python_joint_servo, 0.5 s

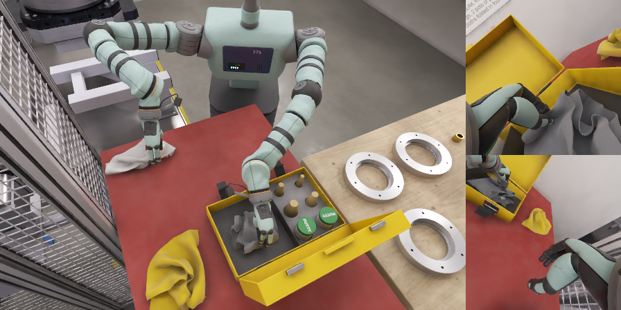R joints 106 83 -85 111 -123 72 -145, 558 -259 123, 0 0 -100, 100 5 0, 36, tips 13 15 105, 17 64 105, 3 63 105. L joints 107 17 -112 40 73 -58 113, 781 58 34, 40 4 -91, -85 -34 -39, 0, tips 12 -31 105, 17 -42 105, 4 -43 106. Torso joints 195. Base. Camera 1039 -32 792, -59 0 -81, -5 100 3
right.servo_j([1.845, 1.457, -1.486, 1.939, -2.141, 1.261, -2.535])
right.gripper.move(0.036)
right.move_thumb(0.013, 0.015, 0.105)
right.move_index(0.017, 0.064, 0.105)
right.move_middle(0.003, 0.063, 0.105)
left.servo_j([1.869, 0.288, -1.948, 0.696, 1.275, -1.010, 1.973])
left.gripper.move(0.000)
left.move_thumb(0.012, -0.031, 0.105)
left.move_index(0.017, -0.042, 0.105)
left.move_middle(0.004, -0.043, 0.106)
torso.move(0.195)
base.move(0.000, 0.000, 0.000)

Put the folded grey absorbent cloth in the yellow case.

right.move_thumb(0.012, 0.015, 0.105)
left.servo_j([1.817, 0.235, -1.950, 0.553, 1.239, -0.930, 1.913])
left.move_thumb(0.017, -0.062, 0.091)
left.move_index(0.016, -0.023, 0.096)
left.move_middle(0.004, -0.032, 0.100)
